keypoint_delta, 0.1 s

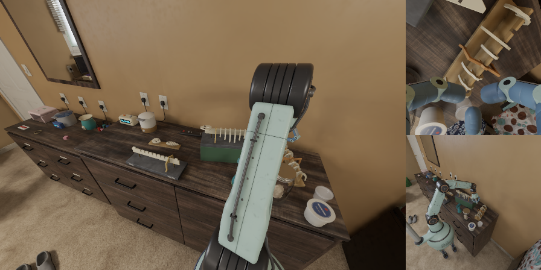R 402 448 582, 29 96 -1, 96 -29 3, 19, tips 0 -18 133, 15 8 132, -15 9 132. Base. Head -64 36. Camera 1580, 0 59 81, 100 0 0

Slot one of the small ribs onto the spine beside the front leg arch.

R540532514500500500509496496t500500500i500500500m500500500 B500500500
